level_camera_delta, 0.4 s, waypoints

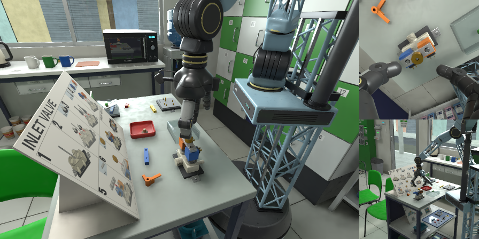R 39 280 440, 0 100 0, 27 0 96, 60, tips 0 -42 168, 30 125 157, 0 41 169, -30 124 157. Camera 427, 1 50 86, 100 -2 0

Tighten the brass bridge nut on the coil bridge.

R510472509494471513499t500500499i500499501m500500500r500500500
